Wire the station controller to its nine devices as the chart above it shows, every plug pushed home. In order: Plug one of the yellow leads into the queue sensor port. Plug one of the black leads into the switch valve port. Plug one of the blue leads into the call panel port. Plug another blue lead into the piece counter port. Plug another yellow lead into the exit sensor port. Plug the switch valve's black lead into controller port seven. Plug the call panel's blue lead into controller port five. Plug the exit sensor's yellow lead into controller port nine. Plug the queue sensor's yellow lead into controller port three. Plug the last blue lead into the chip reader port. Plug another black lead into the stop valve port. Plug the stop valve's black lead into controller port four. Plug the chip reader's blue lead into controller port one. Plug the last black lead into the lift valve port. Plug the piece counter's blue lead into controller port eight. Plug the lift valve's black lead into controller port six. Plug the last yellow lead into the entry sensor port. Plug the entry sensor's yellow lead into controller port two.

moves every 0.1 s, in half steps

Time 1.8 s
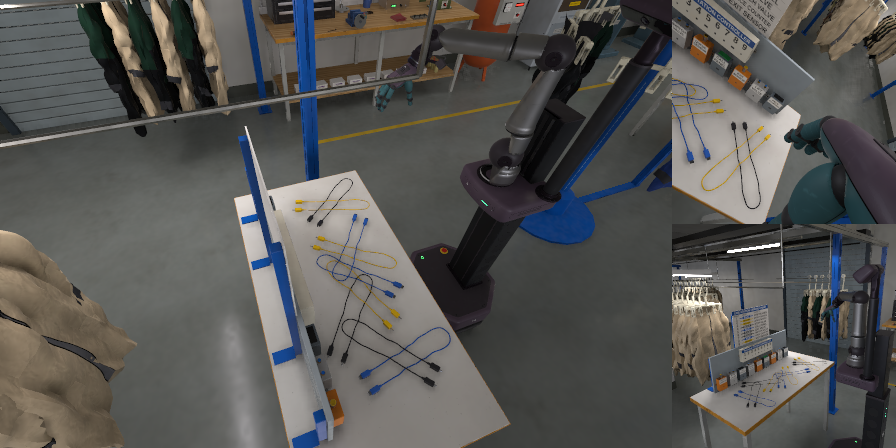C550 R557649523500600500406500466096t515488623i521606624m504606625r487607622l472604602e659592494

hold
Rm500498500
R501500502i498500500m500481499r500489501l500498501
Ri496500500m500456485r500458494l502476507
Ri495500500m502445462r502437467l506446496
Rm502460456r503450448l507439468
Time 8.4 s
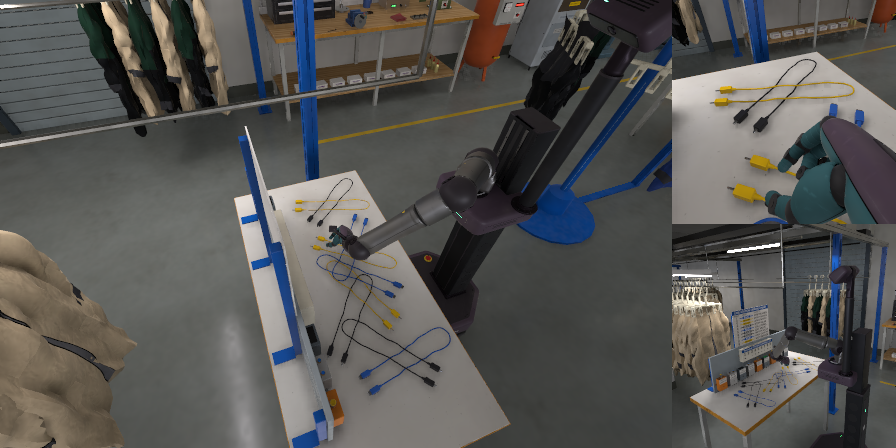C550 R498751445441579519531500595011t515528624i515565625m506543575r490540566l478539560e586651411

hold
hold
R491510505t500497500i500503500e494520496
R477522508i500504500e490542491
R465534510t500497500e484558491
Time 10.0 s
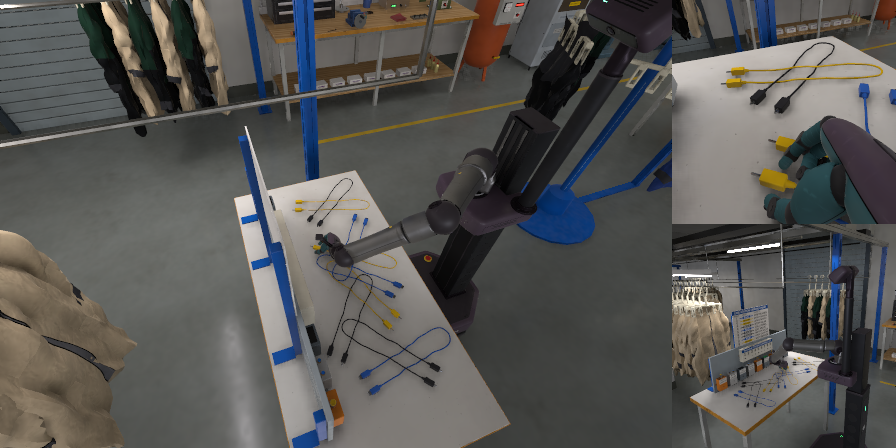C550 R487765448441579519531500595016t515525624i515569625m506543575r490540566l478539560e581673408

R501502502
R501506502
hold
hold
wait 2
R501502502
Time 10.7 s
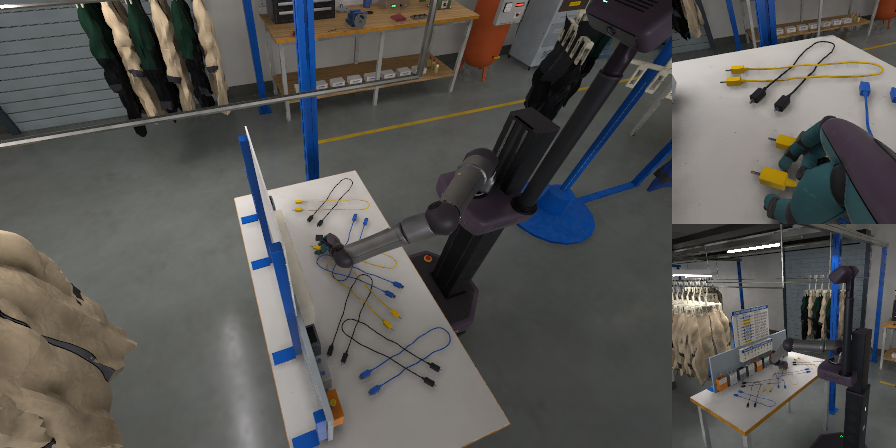C550 R486766448441579519531500595016t515525624i515569625m506543575r490540566l478539560e580673408

R501506502
hold
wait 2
Rt499505500i500497500
hold
hold
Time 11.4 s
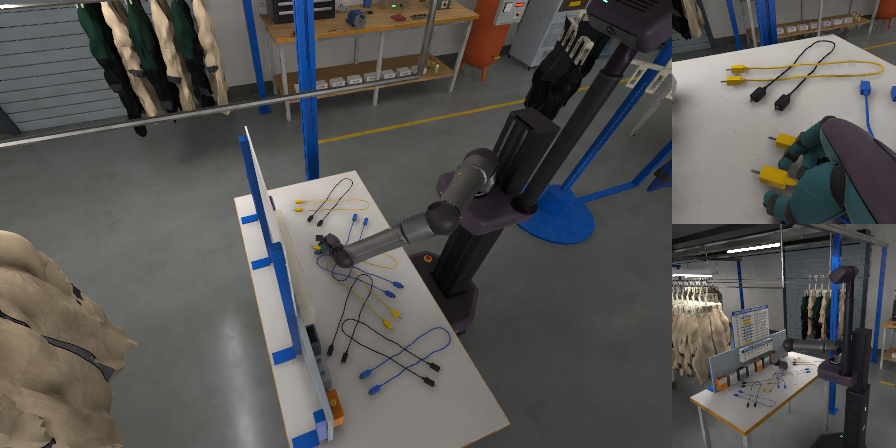C550 R486766448441579519531500595014t517527625i516568625m506543575r490540566l478539560e580674408

Rt498505500i499497500
Ri499497500
Rt498505500i499496500
Rt498505500i500495500
Rt498506500
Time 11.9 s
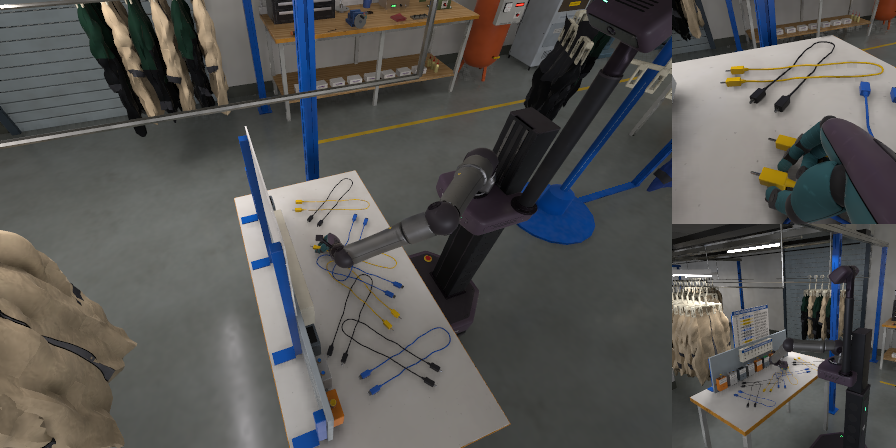C550 R486766448441579519531500595006t516533625i515565626m506543574r490540566l478539560e580674408

Rt499506500i501494500
Rt498507499i500494500
Rt498504498i500497499
Rt499510496i501491497m500500498r500500498l501500498
Rt500516494i502486495m500500497r500500497l501500497
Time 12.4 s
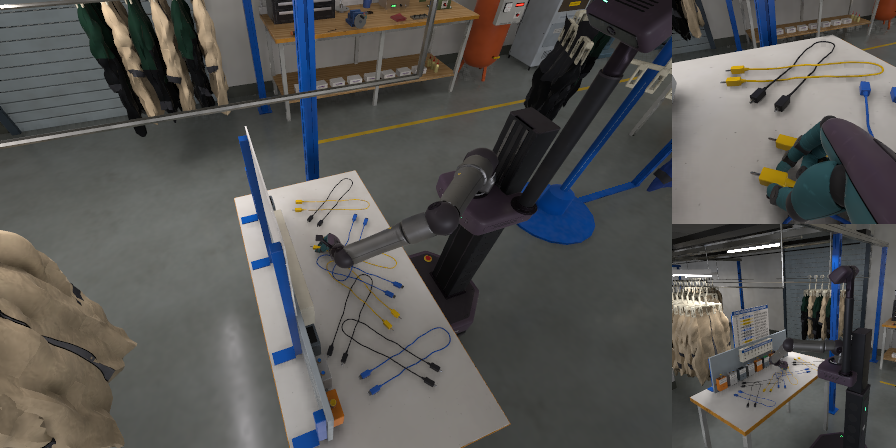C550 R486766448441579519531500595002t516535625i516562626m506543574r490540566l479539559e580674408

Rt500517494i502484494
Rm500500497r500500497l501500497
Rm500500497r500500497
Rm500500497l500500498
Rm500500497r500500497l500500498
hold
Rm500500497r500501497l500501498
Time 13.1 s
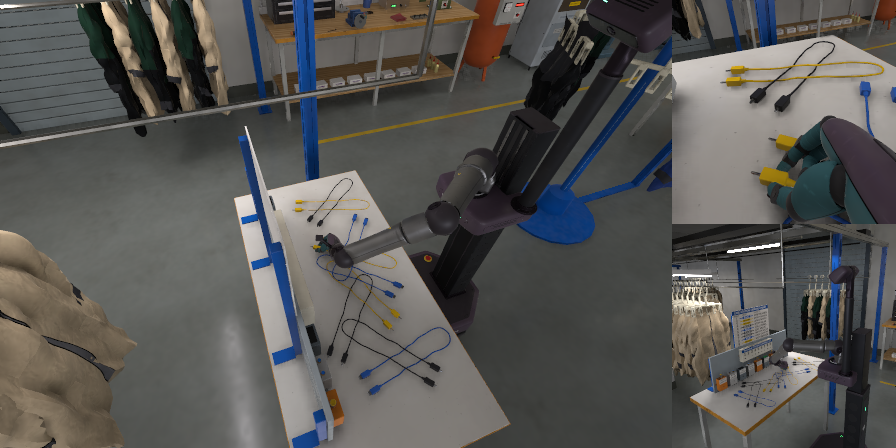C550 R486766448441579519531500595001t516536624i515562625m506544568r491540559l479539554e580674408

R503486497
R507458491500494500500m500500497l500501498
R517428471500484500500t501516495m500500497r499501498
R533408442501468502500t501511497i502489497l500501499
R545414408499454503500t501507498i501493498m500501498r499501499
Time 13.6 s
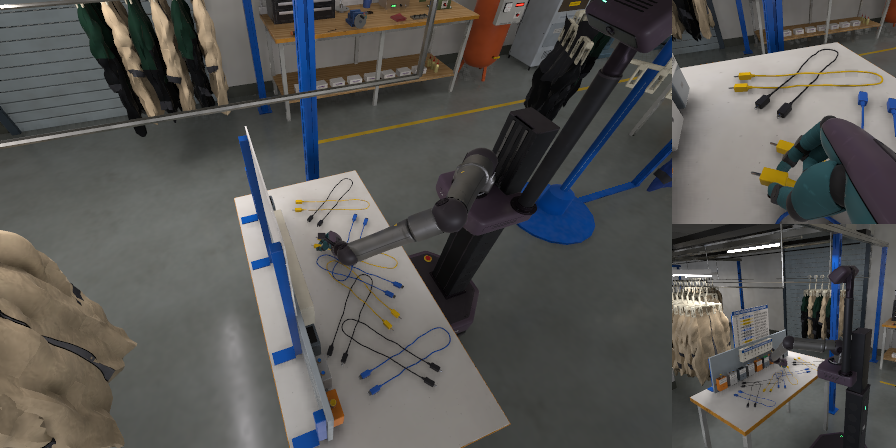C550 R488758444440579515524500597001t516536625i515562625m506544564r490542556l478541551e586666406

R552436381499444504500m500501500r500501500
R546464364499440504500e613476454
R534490353501438504500m500500501e598506460
R511510354501442504500
R484522368499448504500
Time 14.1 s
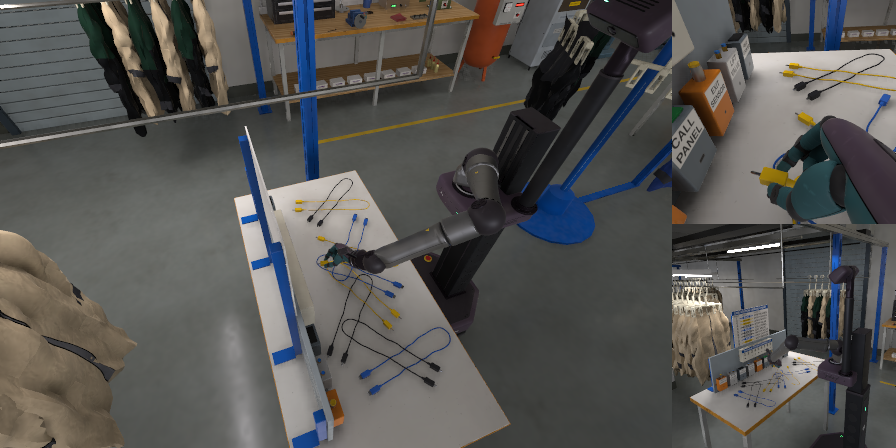C550 R495751417437577490485500599002t516536625i515563625m506545564r490542557l478541551e606661398

R463526392499458503500
R450526424498472501500i501491498l500500501
R454518452498484501500t501509497i502490497
R471510476t501508498i501491498
Rt501507498i501492498l501500500
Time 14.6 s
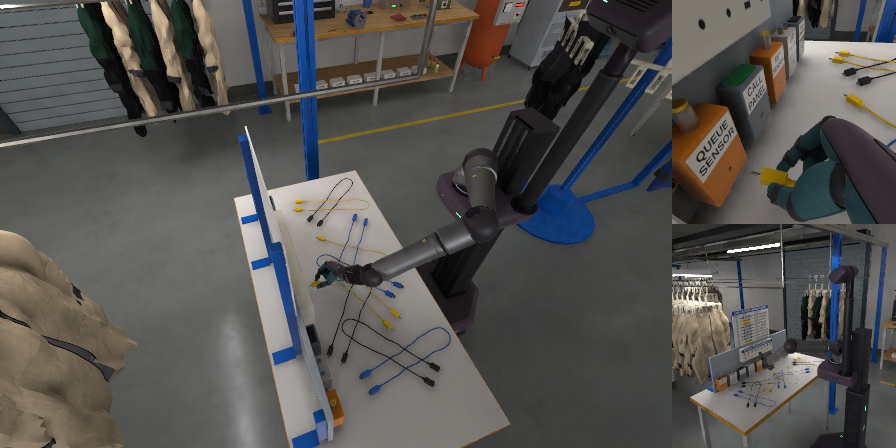C550 R487755400439576478466500594002t516536624i515562625m506545564r490542557l478541552e602667397

hold
hold
hold
R494498500499500498500
R487496498501502496500
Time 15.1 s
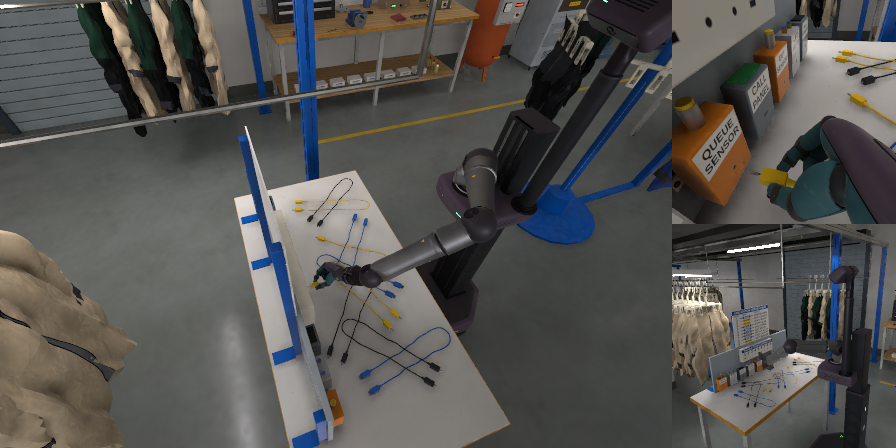C550 R487755400440576478465500594002t516536625i515563626m506545564r490542557l479541552e602668398

R480496496502502495500
R477496495502504495500
R479498495
R484498495
R486498496
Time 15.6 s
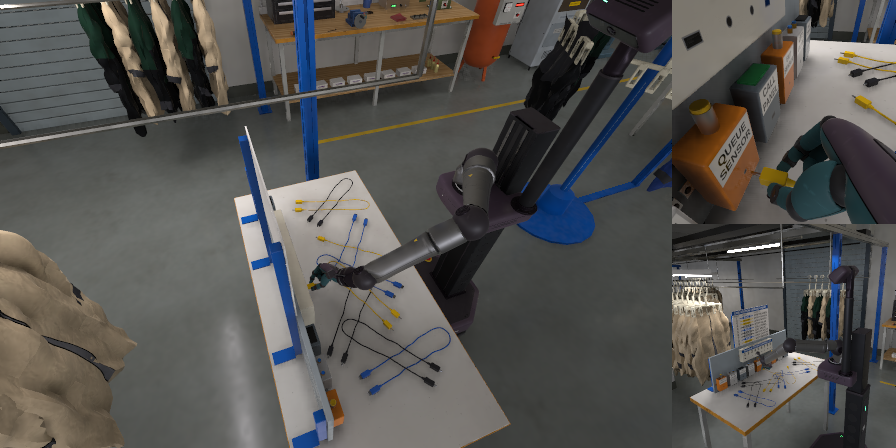C550 R483755399441578480467500594002t516536625i515563626m506545564r490542557l479541552e597668400

R489498498
R489498498
R489498499
hold
R496498501
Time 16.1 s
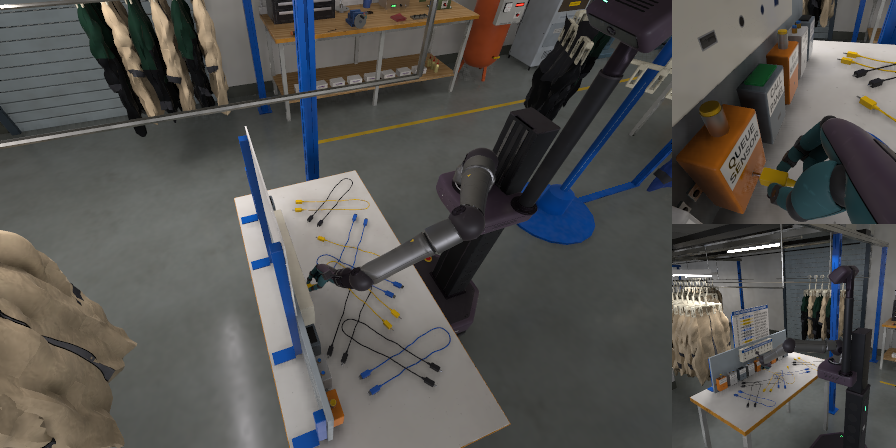C550 R481755398441579480467500595002t516536625i515563626m506545564r490542557l479541552e595669400

hold
Rt502508497i501490497
Rt502510497i502489497
Rt502512497i502487496l500500499
R500498500t503517494i503482493
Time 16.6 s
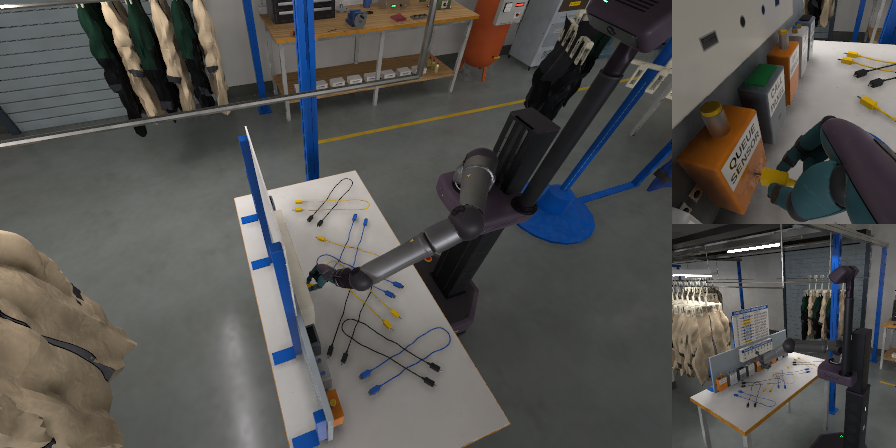C550 R480755398441579480467500595002t516536625i515562625m506545564r490543557l478541551e594669400

R497498497t505530486i506470486m500500501r500500501l500500501
R492498494t507542476i509459476l500500501
R487498494t507541475i509459475m500501500r500501500
R487498494r500501499l500500499
R490500495t506540476m500500499
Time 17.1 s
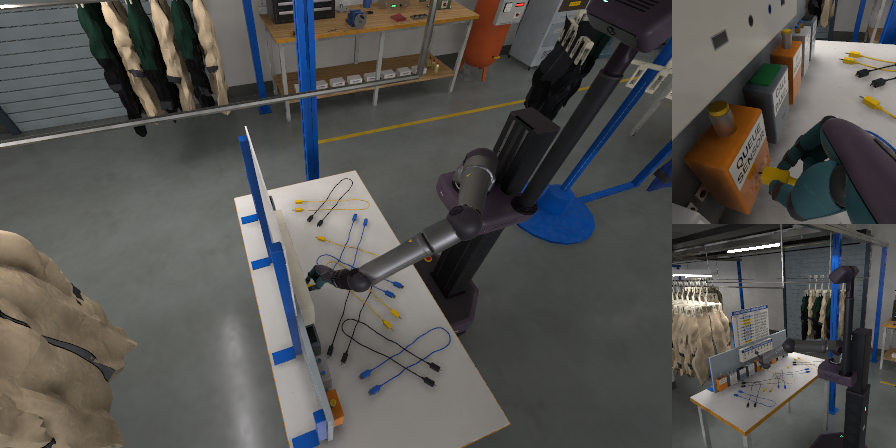C550 R479755397442579480467500595000t516540623i515563625m506545564r490543557l478541552e593670401

Rt507538477i510457474m500500499r500500499
hold
hold
R490498495
R487498492
R484498491t507537479
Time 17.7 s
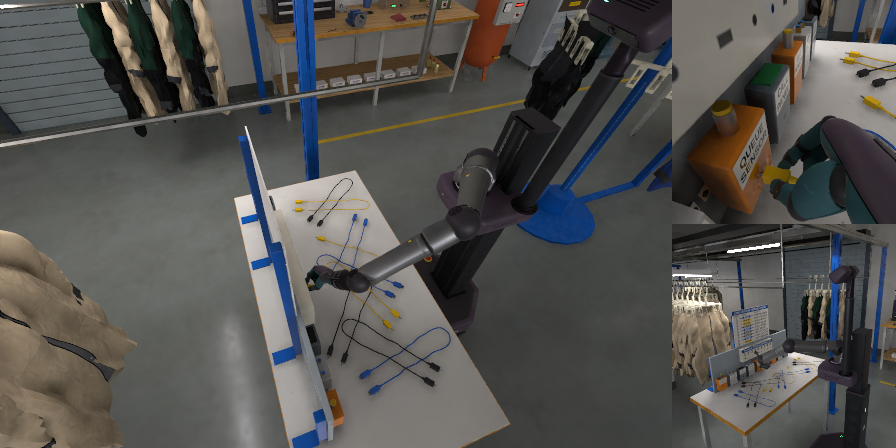C550 R479755396442579480468500595000t515541623i515564625m506545563r490543556l478541551e592671401

R482498489
R483498489
hold
R489498493
hold
Rt508535480i511454473
hold
R490498495t506538476i509456475
R494498500
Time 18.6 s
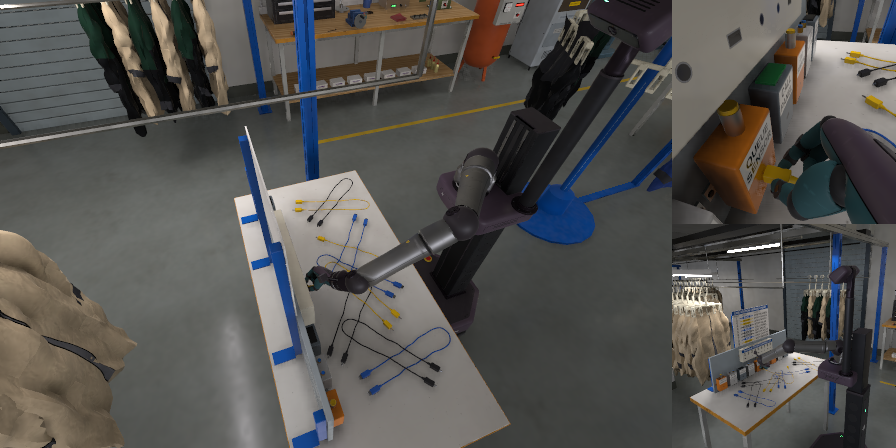C550 R478755396442579481468500595000t514541623i515565625m506545563r490543556l478541551e591672402

R499498504
R503496508
R503496509
R503496509
hold
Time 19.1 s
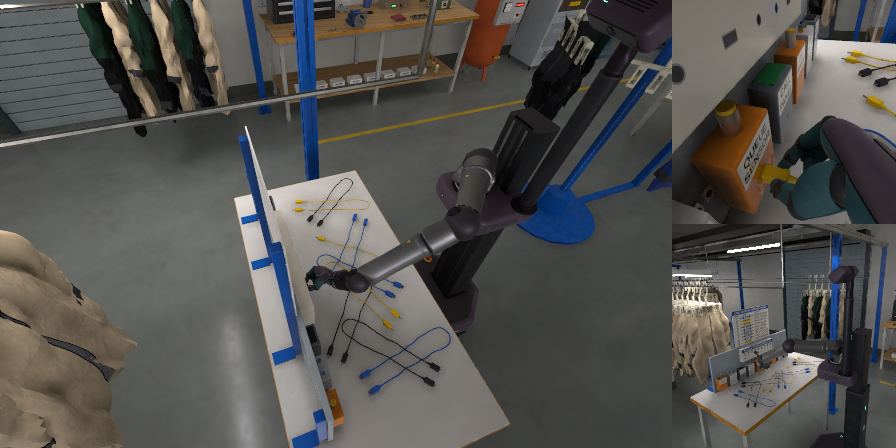C550 R478755396442579480467500595000t515541623i515565625m506545563r490543556l478541551e592671401

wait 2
R500496506t504530484i506465484
R498496507t501511496i502487497
Rt500499500i500501500
R502492506t500498500i500504500
R517474507500494500500t500497499i500506499
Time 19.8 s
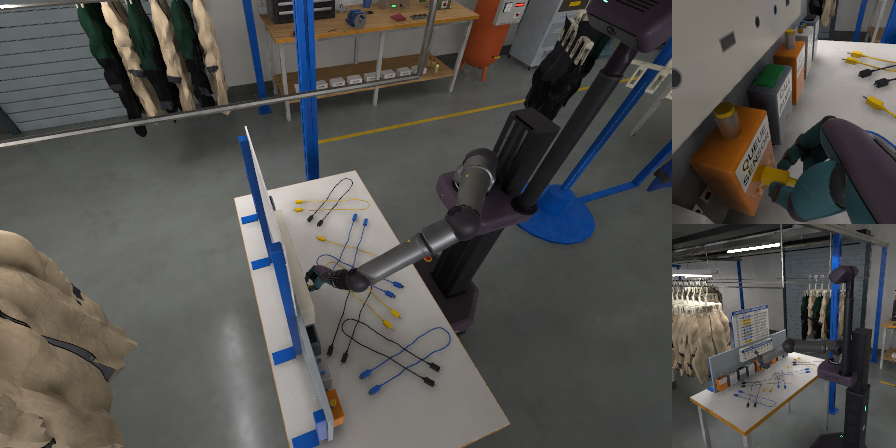C550 R478755397441578480467500594004t515537624i516566626m506545563r490543556l478541551e592670401

R540452505500484500500i500504500
R568430489500464500500i500499500
R591422469500444500500t500494500i500496500m500499503r500499502l500500501
R602432441500428500500t500493501m500499506r500497504l501497503
R606450421500418500500r500498507l501498505
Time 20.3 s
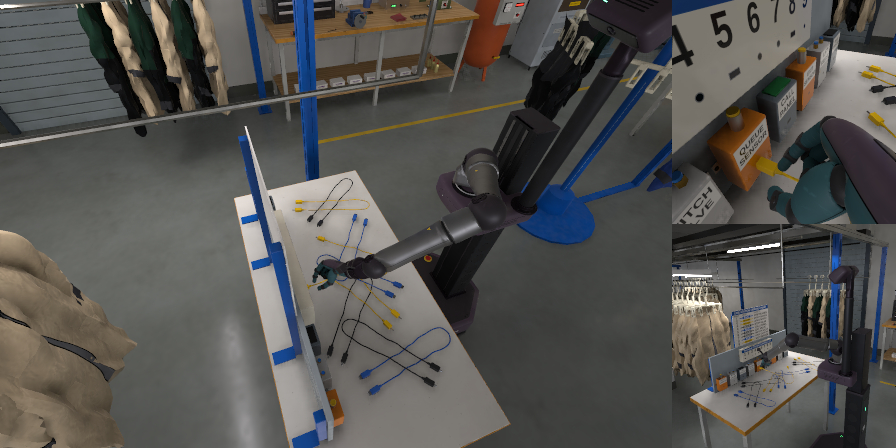C550 R490743392448578465444500583009t515531623i516566625m506544566r490542558l478540552e606655399

R601474401500416500500t500497501m500500504l501499503
R596492386500420500500t500498501m500501504r500500504l500500502
R587512377500430500500l500500502
R579526373500444500500m500500502r500500502
R564538378500462500500m500500502r500500502
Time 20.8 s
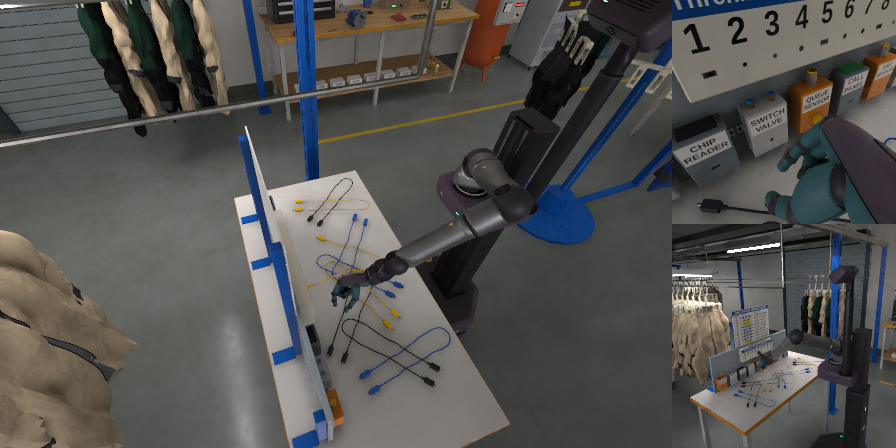C550 R507742372470579446412500548012t515528625i516566625m506545571r490541564l478539557e617648399

R551546389l501500502
R533550410m500500502
R517546433
R506530462m500499501l500500501
R502516482
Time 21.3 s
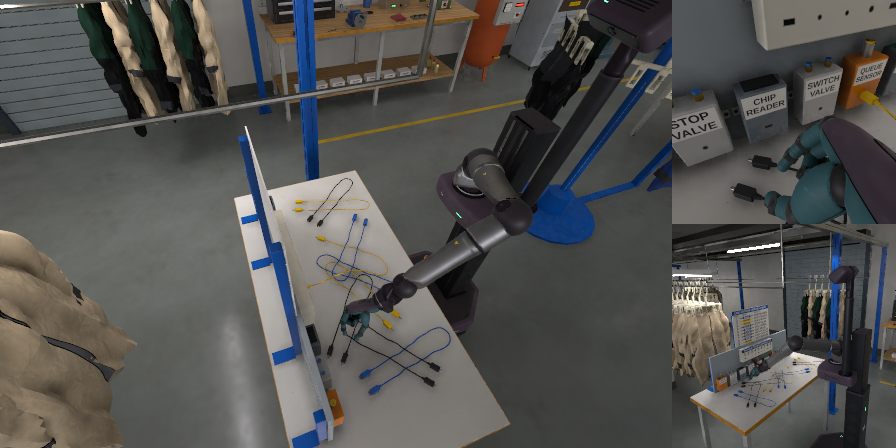C550 R515751351477579443407500537012t515527625i516566625m507544574r490541566l479539559e620658395

hold
hold
hold
hold
R495506487t500497500i499503500
R488514470
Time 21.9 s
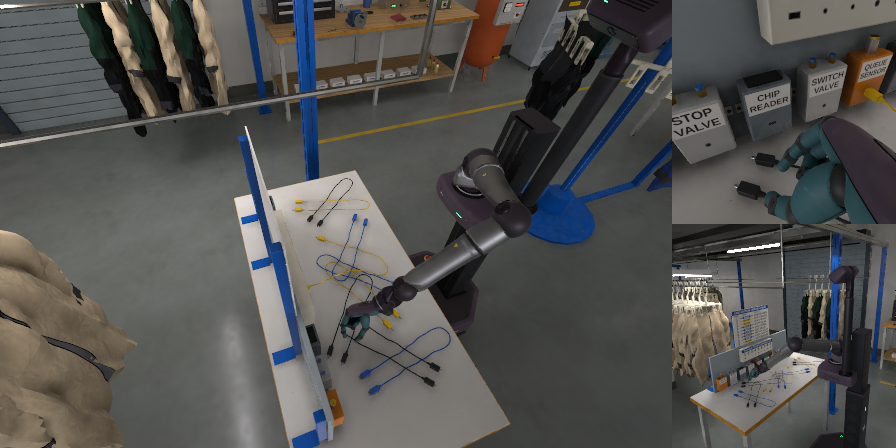C550 R515752350477579443407500537013t515527625i515566625m507543574r490540566l479539560e620659395

R483522457
R481524456500502500500
R486520458e466528501
R489518468e471524502
R491522480e477528500
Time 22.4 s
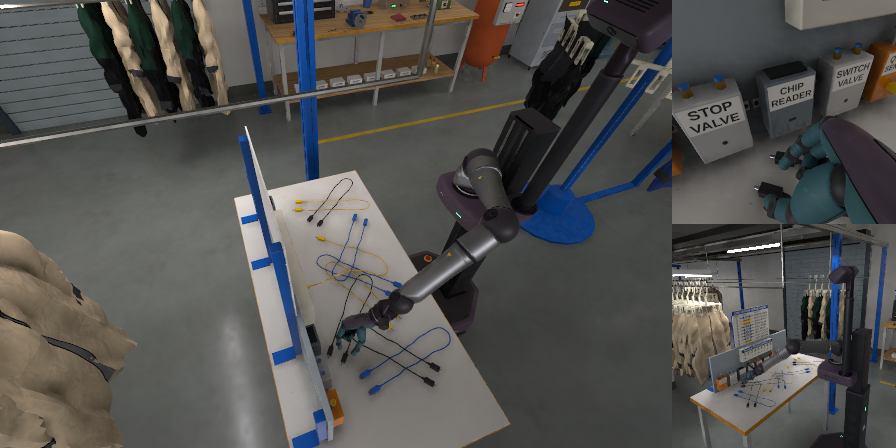C550 R512757342477579443407500537016t515525625i515569625m507543574r490540566l479539560e614665395

R497534491e492538496
R499540498
R501538502
R501532502
R501524502
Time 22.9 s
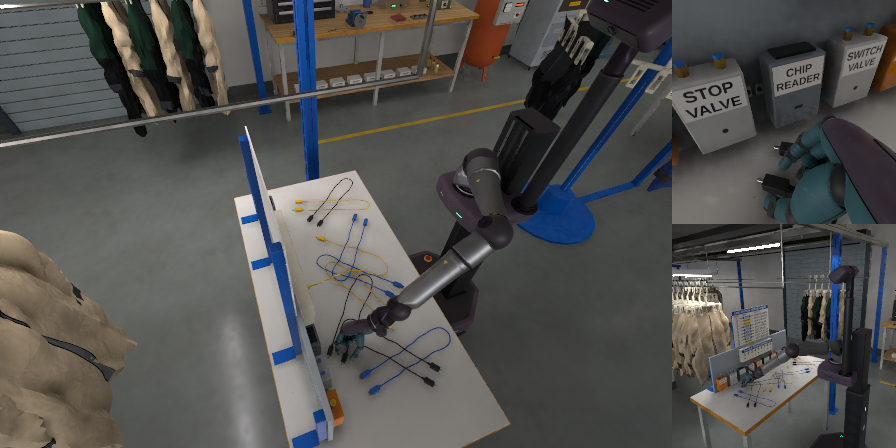C550 R511764340477579443407500537016t515525625i515569625m507543574r490540566l479539560e613672394

hold
R501506504
hold
hold
hold
Rt499506500i500496500
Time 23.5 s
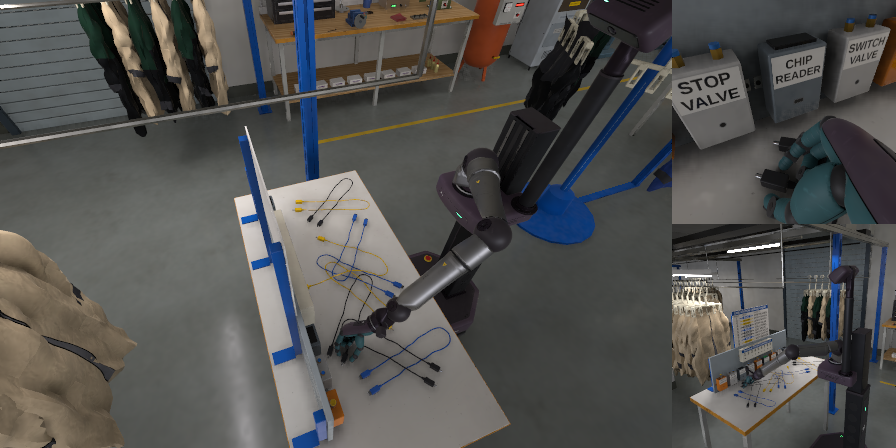C550 R511766340477579443407500537016t516525625i515568625m507543574r490540566l479539560e613674394

hold
Rt499506500i500496500
Rt499506499i500496500
Rt499506499i500496500
Rt499505500i500495500
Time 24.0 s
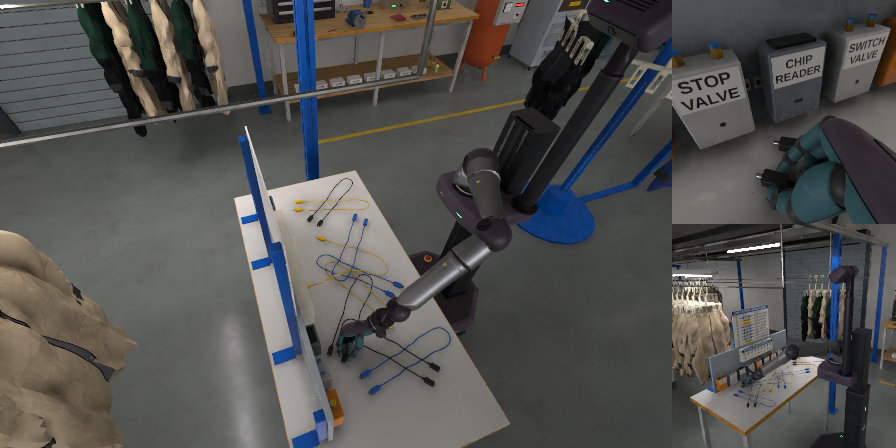C550 R511766340477579443407500538005t515533624i515563625m507543574r490540566l479539560e613674394

Ri501495500
Rt500502499i501497499
Rt500508497i501491497m500500498r500500498l500500498
Rt501513495i502488495m500500497r500500497l501500497
Rt500508498i501493498m500500497
